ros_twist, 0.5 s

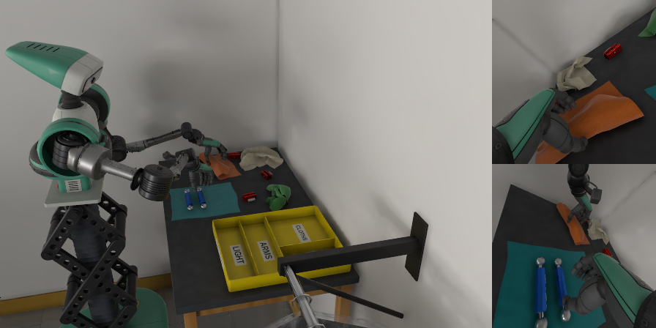R 434 62 81, -1 0 -100, 57 82 0, 45, tips 15 17 124, 21 77 125, 4 77 125, -12 77 121, -27 80 109. L 545 346 45, 12 5 -99, -95 -27 -13, 62, tips 15 -8 124, 21 -85 125, 4 -85 125, -13 -86 122, -28 -88 109. Base. Camera 329 -1633 1069, 16 87 -47, 98 -19 -3

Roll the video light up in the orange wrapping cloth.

right_twist: {linear: {x: 0.000, y: 0.000, z: 0.000}, angular: {x: 0.00, y: 0.00, z: 0.00}}
right_gripper: {position: 0.045}
right_thumb: {thumb_x: 0.000, thumb_y: 0.000, thumb_z: 0.000}
right_index: {index_x: 0.000, index_y: 0.000, index_z: 0.000}
right_middle: {middle_x: 0.000, middle_y: 0.000, middle_z: 0.000}
right_ring: {ring_x: 0.000, ring_y: 0.000, ring_z: 0.000}
right_little: {little_x: 0.000, little_y: 0.000, little_z: 0.000}
left_twist: {linear: {x: -0.011, y: -0.005, z: -0.008}, angular: {x: 0.13, y: -0.45, z: 0.07}}
left_gripper: {position: 0.062}
left_thumb: {thumb_x: 0.000, thumb_y: 0.000, thumb_z: 0.000}
left_index: {index_x: 0.000, index_y: 0.000, index_z: 0.000}
left_middle: {middle_x: 0.000, middle_y: 0.000, middle_z: 0.000}
left_ring: {ring_x: 0.000, ring_y: 0.000, ring_z: 0.000}
left_little: {little_x: 0.000, little_y: 0.000, little_z: 0.000}
cmd_vel: {linear: {x: 0.000, y: 0.000}, angular: {z: 0.000}}
